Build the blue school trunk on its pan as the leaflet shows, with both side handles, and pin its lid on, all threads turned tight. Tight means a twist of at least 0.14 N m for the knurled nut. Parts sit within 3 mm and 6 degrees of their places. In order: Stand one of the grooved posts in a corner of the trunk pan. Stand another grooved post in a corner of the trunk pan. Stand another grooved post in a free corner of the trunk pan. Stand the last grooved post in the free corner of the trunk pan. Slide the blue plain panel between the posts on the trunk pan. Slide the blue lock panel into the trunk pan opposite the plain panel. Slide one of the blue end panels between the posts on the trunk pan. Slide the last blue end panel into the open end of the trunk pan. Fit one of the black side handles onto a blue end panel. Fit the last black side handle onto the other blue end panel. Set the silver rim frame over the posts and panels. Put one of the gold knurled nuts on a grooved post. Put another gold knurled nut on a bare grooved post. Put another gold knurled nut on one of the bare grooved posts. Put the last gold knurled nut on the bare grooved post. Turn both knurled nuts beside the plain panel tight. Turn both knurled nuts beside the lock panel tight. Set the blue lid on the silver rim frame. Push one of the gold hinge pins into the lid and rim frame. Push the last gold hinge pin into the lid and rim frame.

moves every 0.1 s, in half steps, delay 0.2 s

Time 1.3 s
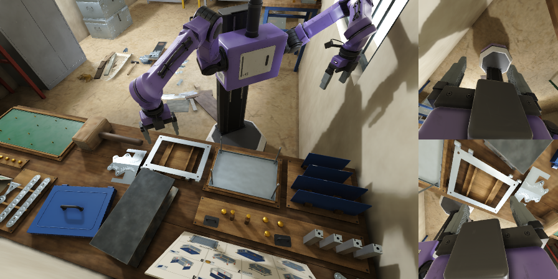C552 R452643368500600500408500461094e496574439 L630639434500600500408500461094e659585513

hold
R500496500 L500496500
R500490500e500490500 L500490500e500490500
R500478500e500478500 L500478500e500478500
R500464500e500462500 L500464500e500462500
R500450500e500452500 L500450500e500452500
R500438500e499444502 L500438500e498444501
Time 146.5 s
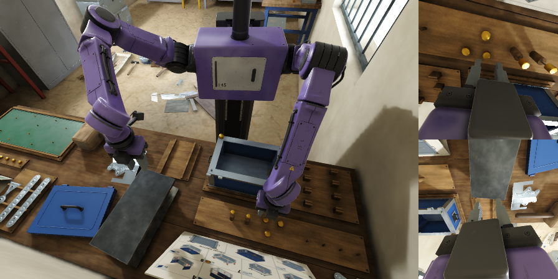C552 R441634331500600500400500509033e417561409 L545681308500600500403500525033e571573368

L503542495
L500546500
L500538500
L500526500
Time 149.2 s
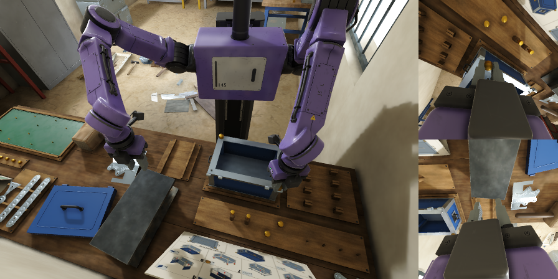C552 R441634331500600500400500509033e417561409 L552648321500600499402500478018e574548389

L505512511
hold
hold
hold
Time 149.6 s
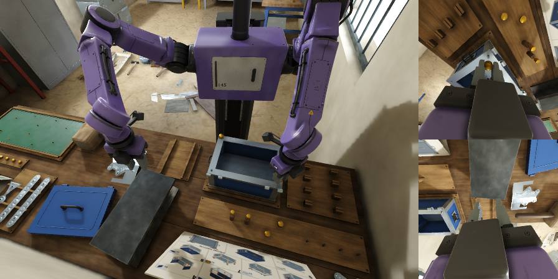C552 R441634331500600500400500509033e417561409 L554653328500600500412500453018e571546392

L501512498
L504524493
L504530493
L503530495
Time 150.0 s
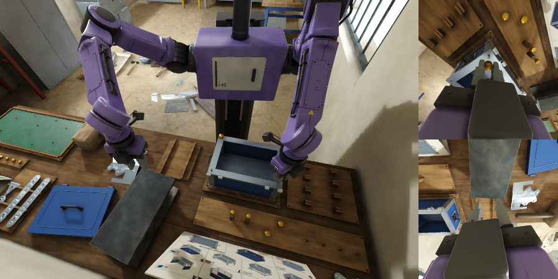C552 R441634331500600500400500509033e417561409 L555653329500600500412500452018e571546392

L501524498
L500520500
hold
hold
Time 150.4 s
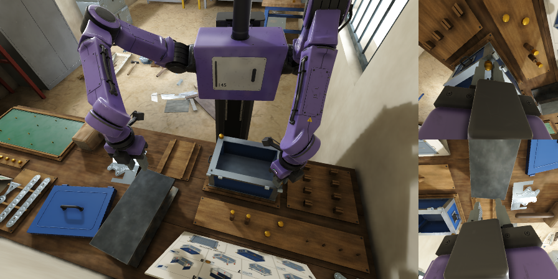C552 R441634331500600500400500509033e417561409 L555658328500600500412500452018e570548389

hold
hold
L501504502
L501506502500506500500
L501506502500538500500
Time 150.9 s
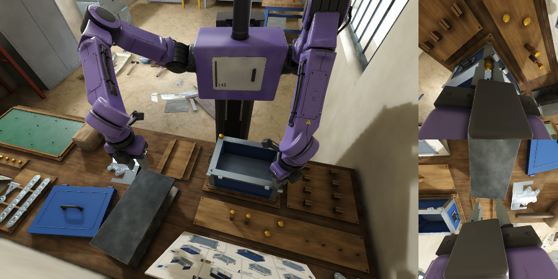C552 R441634331500600500400500509033e417561409 L555660328500600500412500452018e570549389

L502504501500574500500
L502504501500604500500
L502504501500618500500
L502504501502622499500
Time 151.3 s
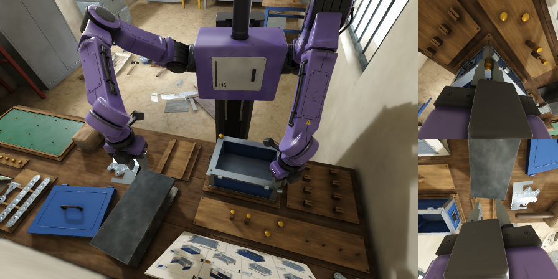C552 R441634331500600500400500509033e417561409 L555660328500600500406500466018e572549388

L502504501502618499500
L502504499500586500500
L502504499500550500500
hold
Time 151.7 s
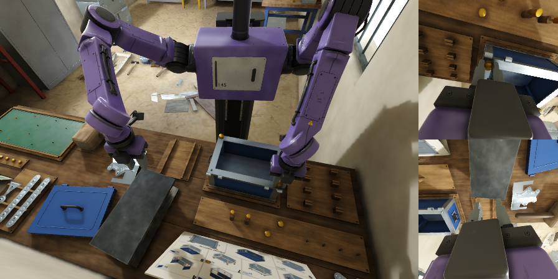C552 R441634331500600500400500509033e417561409 L555660328500600500404500530018e581549385

hold
hold
hold
L500504500500500500515
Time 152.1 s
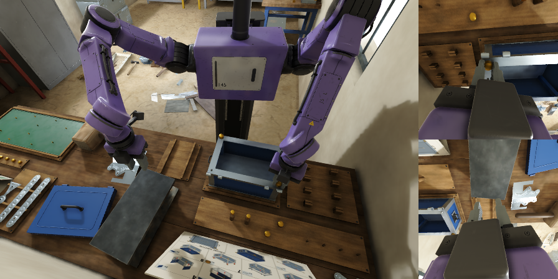C552 R441634331500600500400500509033e417561409 L555660328500600500413500549018e584550384

hold
hold
hold
L501490502
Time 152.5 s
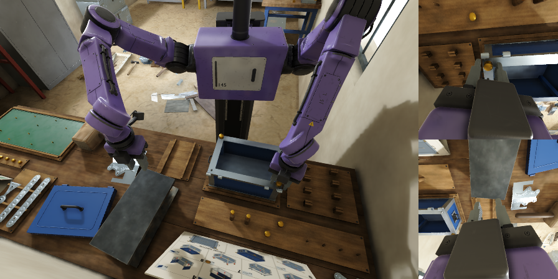C552 R441634331500600500400500509033e417561409 L555661328500600500413500549033e584550384

L501476502
L503444489500508500500
L505406469500522500500
L507418439500536500500
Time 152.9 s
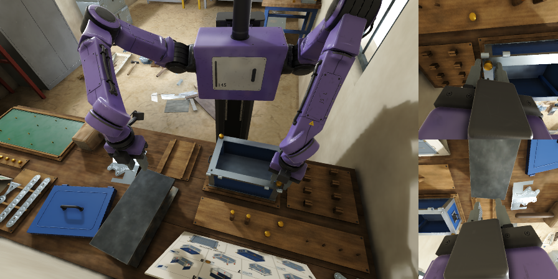C552 R441634331500600500400500509033e417561409 L555660328500600500413500549033e584550385

L510478409500544500500
L514558395502546499500
L513618398502542499500
L510654417500536500500
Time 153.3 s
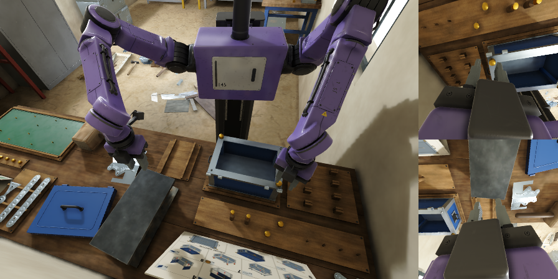C552 R441634331500600500400500509033e417561409 L556648320500600499422500562033e588550385

L508670443498532501500
L505648469498524501500
L502598487498516499500
hold
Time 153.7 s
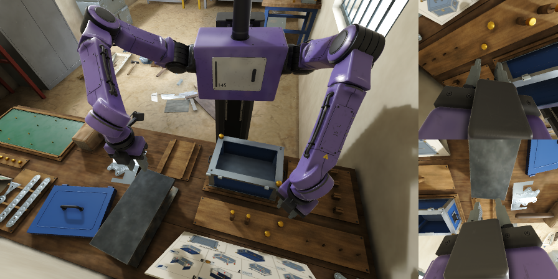C552 R441635330500600500400500509033e417561409 L558669306500600501437499577033e587567369

L499518498
hold
hold
Le512504498
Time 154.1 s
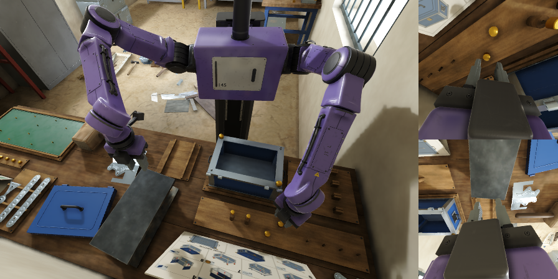C552 R441634331500600500400500509033e417561409 L559680304500600501442500581033e586575365

Le530512495
Le550522493
Le564532491
Le569540492
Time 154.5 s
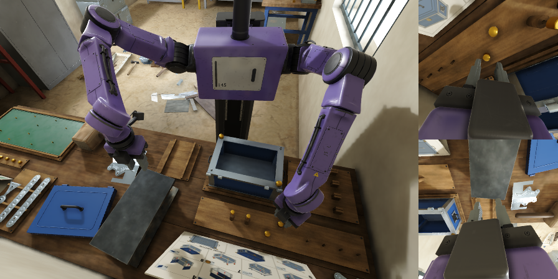C552 R441634331500600500400500509033e417561409 L558681304500600500442500582033e587576365

Le569546492
Le567552494
Le560552496
hold
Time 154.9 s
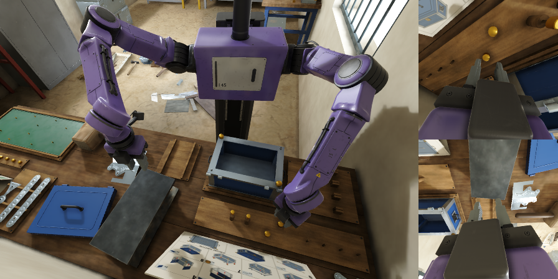C552 R441634331500600500400500509033e417561409 L558681304500600500442500582033e598581363

hold
hold
hold
hold
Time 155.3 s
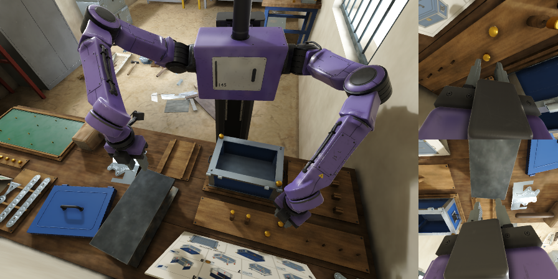C552 R441634331500600500400500509033e417561409 L559681304500600500442500582033e605588363

hold
L500506494
L501512489
L501524489
L500532494
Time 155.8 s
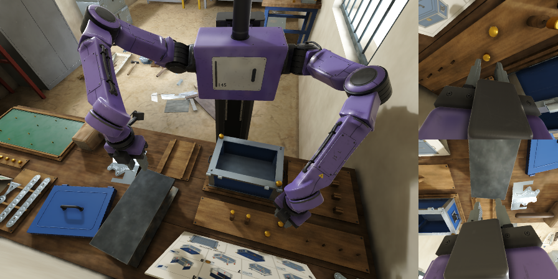C552 R441634331500600500400500509033e417561409 L559681304500600500442500582033e605588363

L501542498
L500546500
L501540502
L500526500
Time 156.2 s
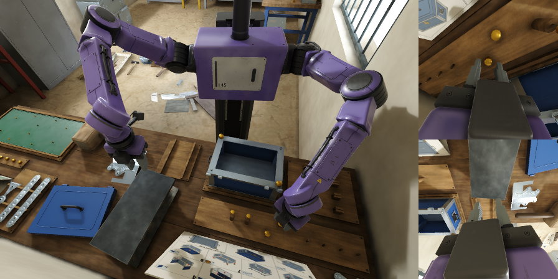C552 R441634331500600500400500509033e417561409 L559686302501600500442500582033e603591362

hold
hold
hold
L500500500501500502467
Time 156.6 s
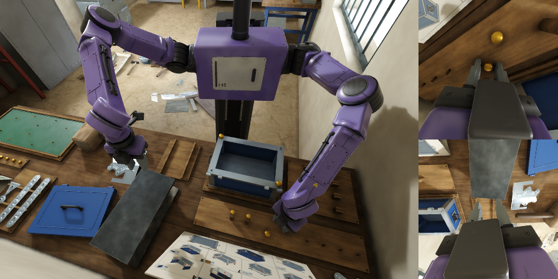C552 R441634331500600500400500509033e417561409 L559691302501600500442500582033e602594361

hold
hold
hold
hold
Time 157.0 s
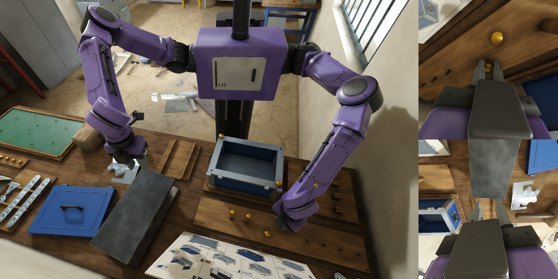C552 R441634331500600500400500509033e417561409 L559691302500600500442500582018e602594361

hold
L500480500
L501456502498498501500e512476507
L502408506498486501500e521448514
L500368515500472500500e525422526
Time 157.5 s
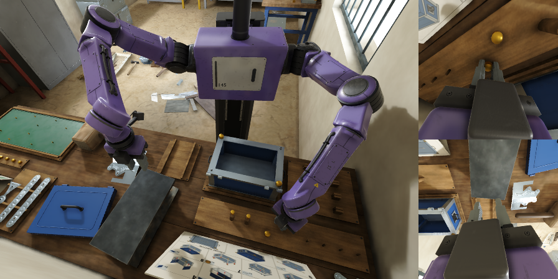C552 R441634331500600500400500509033e417561409 L559690302500600500442500582018e602594361

L502338527500460500500e529400539
L505330544502450499500e530392551
L509336570502442499500e537388566
L512350595502436499500e544388581
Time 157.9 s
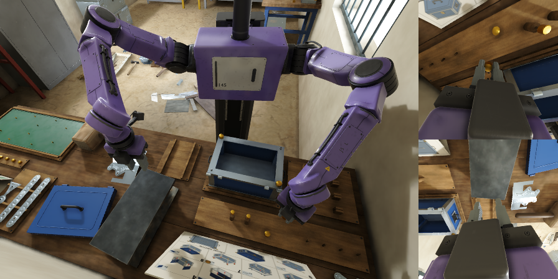C552 R441634331500600500400500509033e417561409 L559670305499600499431500572018e606583364

L515376625504430499500e548392594
L518404647504426499500e549400606
L519438666504422499500e547412613
L522470673504420499500e544424616
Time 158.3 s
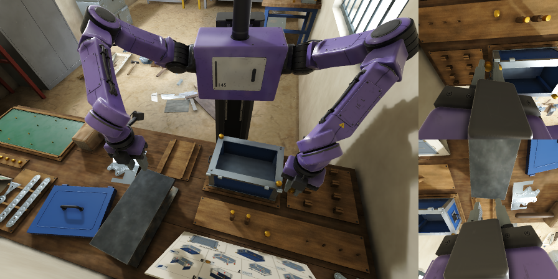C552 R441634331500600500400500509033e417561409 L560647319500600498410500544018e613565376

L521504678504414501500e532436612
L520534674502410501500e517444604
L518562654502400501500e489450581
L515578623502400501500e464454555
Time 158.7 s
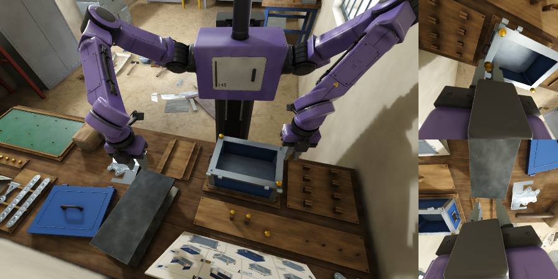C552 R441634331500600500400500509033e417561409 L563641343500600499400500508018e620552395

L512564580502422501500e461468529
Le474482512
L503514516
L502504506502494499500
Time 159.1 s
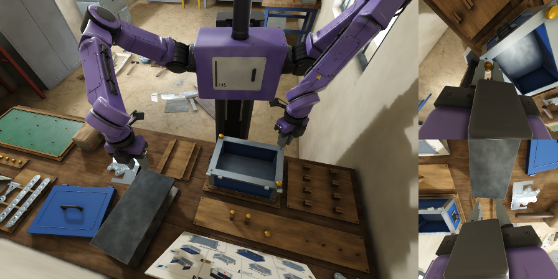C552 R441634331500600500400500509033e417561409 L565652365500600499411500454018e617545405

hold
hold
hold
L500512500
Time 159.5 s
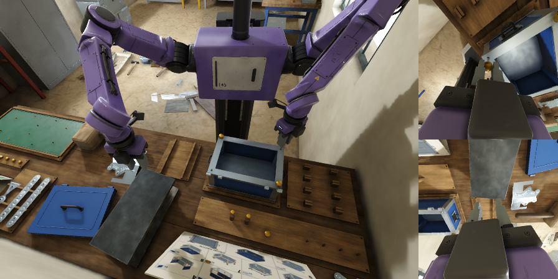C552 R441634331500600500400500509033e417561409 L565653366500600500414500450018e615544405

L500524500
L501530502
L500528500
L500522500
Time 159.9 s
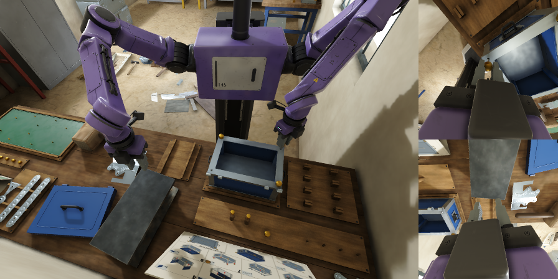C552 R441634331500600500400500509033e417561409 L565655366500600500414500450018e614544404

L500518500
L500512500
hold
L500502500
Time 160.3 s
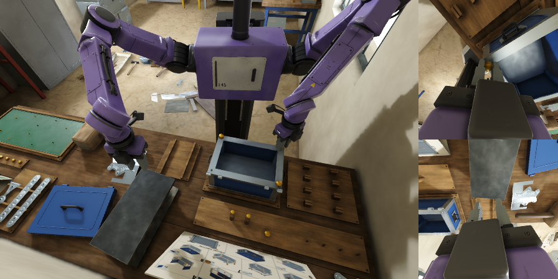C552 R441634331500600500400500509033e417561409 L565659366500600500413500450018e612544401

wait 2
L500504500
L500506500500506500500e506506494
L500506500500538500500e524518489
L500504500500574500500
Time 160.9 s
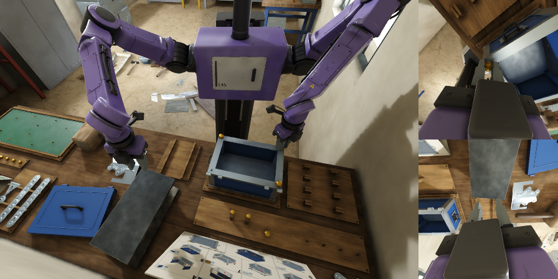C552 R441634331500600500400500509033e417561409 L565660366500600500413500450018e612544401

L500504500500602500500e558542478
L500504500500616500500
L500502500500622500500
L500502500500618500500e556552479
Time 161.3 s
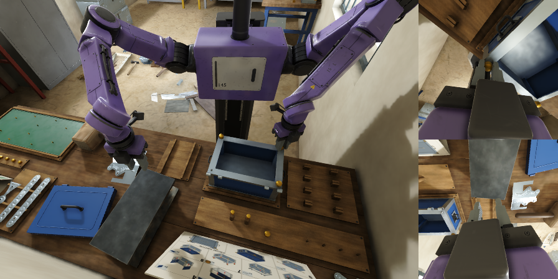C552 R441634331500600500400500509033e417561409 L565660366500600500402500478018e617548399

L500502500500586500500
L502502499500550500500
hold
hold
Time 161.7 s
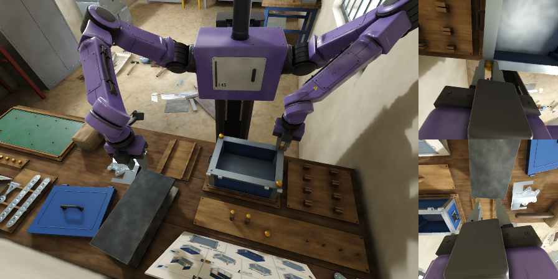C552 R441634331500600500400500509033e417561409 L565660366500600500406500534018e625555396

hold
hold
L502502499500500500515
hold
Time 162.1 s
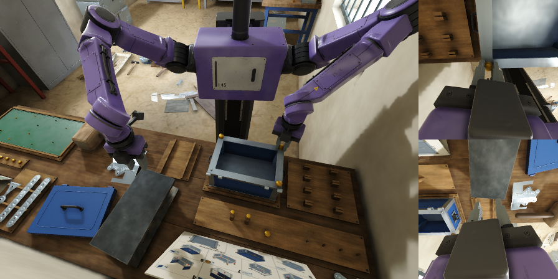C552 R441634331500600500400500509033e417561409 L565660366500600500412500547018e627556396

hold
hold
L498492501
L498478501
L494456479500508500500
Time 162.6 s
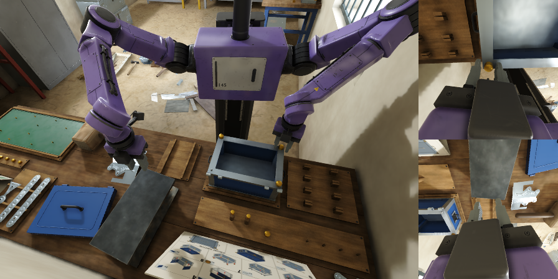C552 R441634331500600500400500509033e417561409 L566661366500600500412500547033e627556395

L484434442500518500500
L474428401500528500500e484506474
L465440371500530500500e465512446
L459462352500528500500e447522424
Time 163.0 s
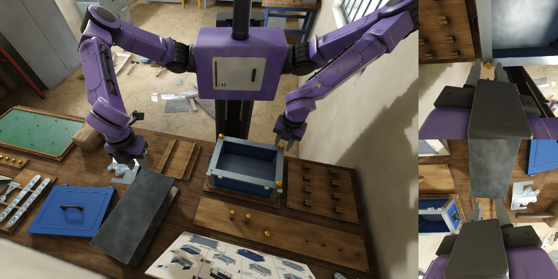C552 R441634331500600500400500509033e417561409 L565655363500600500413500550033e627556397

L456484342500524500500e432530414
L455502338500522500500e424542408
L455518338500522500500e419554408
L456538342498522501500e416568409
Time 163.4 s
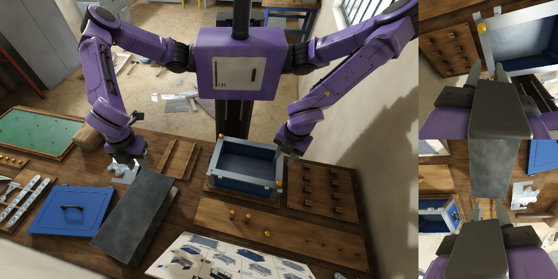C552 R441634331500600500400500509033e417561409 L559647341500600500422500562033e620558387

L458558348498522501500e415582413
L462582361496522501500
L466606376496522501500
L475630403496520501500
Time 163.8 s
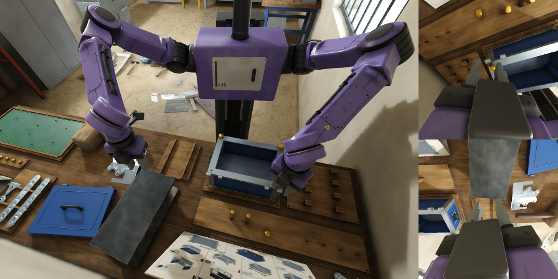C552 R441634331500600500400500509033e417561409 L552651316501600501430499571033e607568372

L483648430496520501500
L489632457496516501500
L495590478
hold
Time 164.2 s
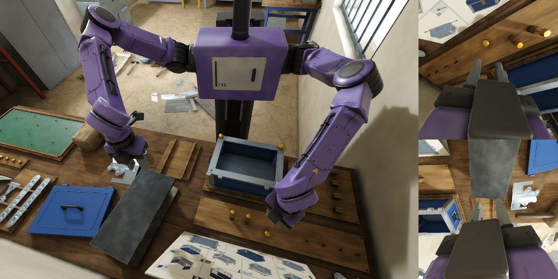C552 R441634331500600500400500509033e417561409 L548670299500600501439499579033e594585361

hold
L500504500
hold
L499504498
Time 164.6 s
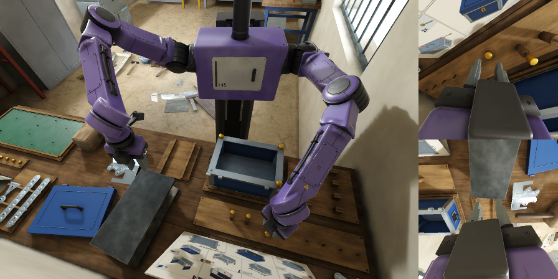C552 R441634331500600500400500509033e417561409 L547681296500600500442500582033e591593359

L499520496e497518497
L496536495e490530495
L497550497e487540491
L498552499e490538495
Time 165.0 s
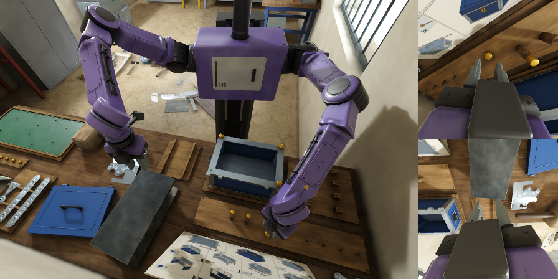C552 R441634331500600500400500509033e417561409 L547682296500600500442500582033e591593359

L499542498
L500528500
hold
hold
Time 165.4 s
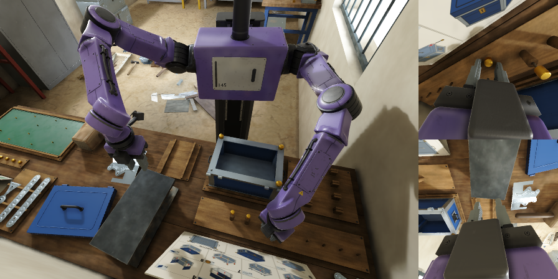C552 R441634331500600500400500509033e417561409 L547689295500600500442500582033e589599359

hold
L500500500500500500467
hold
hold
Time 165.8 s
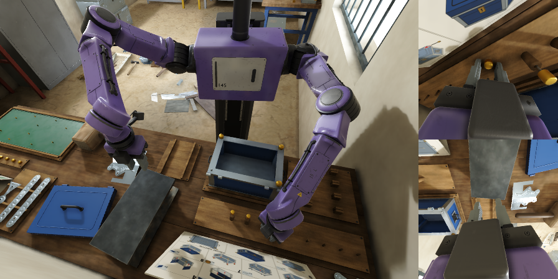C552 R441634331500600500400500509033e417561409 L547691295500600500442500582033e589600358

hold
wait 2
L500480500
L499456502500496500500
L486412515500480500500
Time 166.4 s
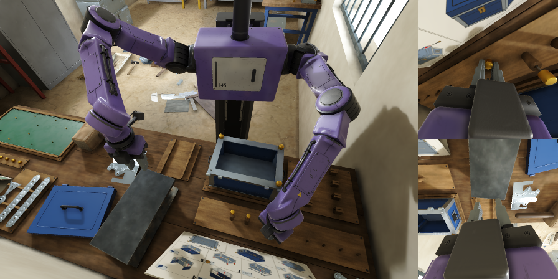C552 R441634331500600500400500509033e417561409 L547691295500600500442500582018e589600358

L468378533502464499500
L442364557502454499500
L422368580502450499500e487390531
L405386598502450499500e476398537
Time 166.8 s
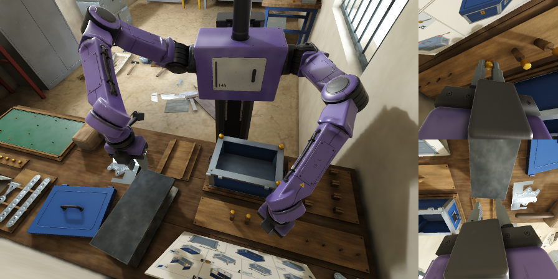C552 R441634331500600500400500509033e417561409 L544678298500600499433500575018e590592360

L393400610502452499500e462406539
L387418616502452499500e448416543
L382430622502452499500
L377446625502452499500
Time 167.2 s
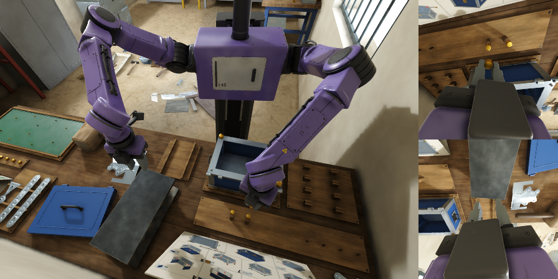C552 R441634331500600500400500509033e417561409 L531661310500600499418500557018e587575365

L376460628502448499500
L379490625502436499500
L392514612500428500500e406476550
L424524580501442502500e431490536
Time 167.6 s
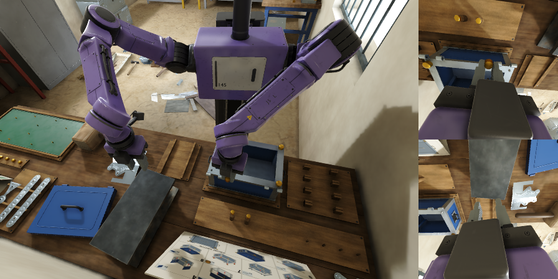C552 R441634331500600500400500509033e417561409 L509651332501600500404501530018e575563373

Le464496519
L484508517501486502500
hold
hold
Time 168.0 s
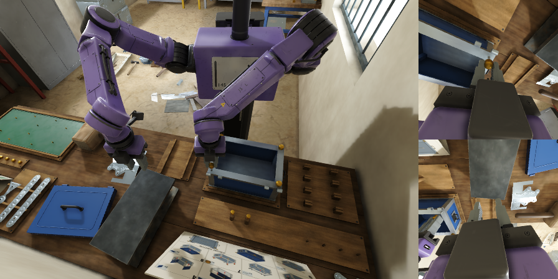C552 R441634331500600500400500509033e417561409 L497653344500600500400500501018e563560379

hold
L498512501
L500522500
L501530502
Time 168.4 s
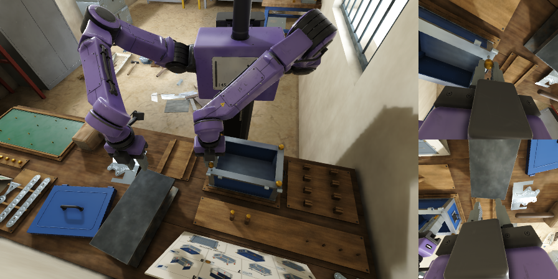C552 R441634331500600500400500509033e417561409 L497654344500600500400500500018e563560380

L502528501
L501524502
L500520500
hold
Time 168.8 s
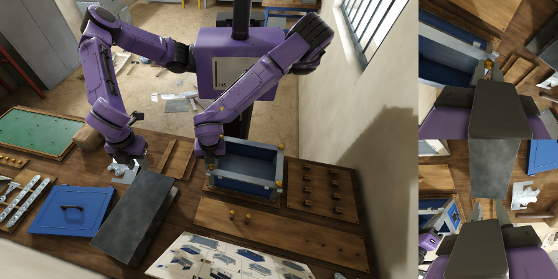C552 R441634331500600500400500509033e417561409 L497658344500600500400500500018e561561379

L500506500
hold
hold
hold
